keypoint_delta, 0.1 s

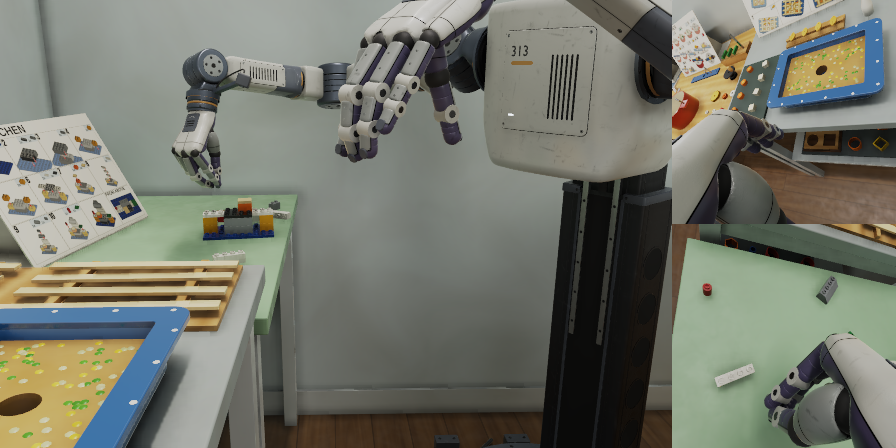R -245 232 1177, 25 94 23, -45 32 -84, 0, tips 14 40 124, 23 48 125, 6 49 125, -10 41 61, -22 40 55. L 58 65 523, 0 100 0, 82 0 58, 96, tips 15 12 123, 21 -106 124, 4 -106 125, -13 -107 122, -28 -104 102. Base. Camera 1150, 0 26 96, 100 1 0

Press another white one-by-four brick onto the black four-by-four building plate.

R517491468494503496489502498t500503499i501502500m500500499r500500500l500500500 L500500500 B500500500
